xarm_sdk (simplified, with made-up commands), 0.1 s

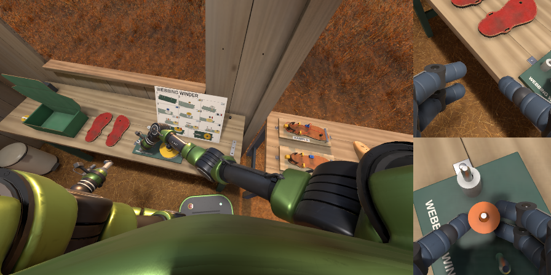R 498 357 837, 34 49 -80, 83 -56 1, 20, tips 0 -18 145, 12 20 146, -12 18 146. L 321 479 993, 65 40 -65, 53 -85 1, 31, tips 0 25 146, 12 -23 147, -12 -23 146. Base. Head -4 62. Camera 97 -2 1636, 47 -3 -88, -7 -100 0
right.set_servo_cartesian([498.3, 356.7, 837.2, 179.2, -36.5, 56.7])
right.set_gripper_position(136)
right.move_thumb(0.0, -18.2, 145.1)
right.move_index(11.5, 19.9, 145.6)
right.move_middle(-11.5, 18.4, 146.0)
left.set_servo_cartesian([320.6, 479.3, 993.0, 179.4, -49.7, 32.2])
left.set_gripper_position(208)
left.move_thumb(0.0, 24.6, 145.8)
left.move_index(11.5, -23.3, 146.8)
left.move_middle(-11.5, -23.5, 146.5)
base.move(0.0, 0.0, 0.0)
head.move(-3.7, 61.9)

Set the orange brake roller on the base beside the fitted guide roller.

right.set_servo_cartesian([498.4, 356.9, 834.7, 179.2, -36.5, 56.7])
right.set_gripper_position(38)
right.move_thumb(0.0, -9.9, 142.4)
right.move_index(11.5, 13.6, 143.5)
right.move_middle(-11.5, 10.3, 143.5)
left.set_servo_cartesian([320.5, 479.2, 993.1, 179.5, -49.7, 32.1])
left.move_thumb(0.0, 24.6, 145.9)
left.move_index(11.5, -23.4, 146.7)
left.move_middle(-11.5, -24.0, 146.4)
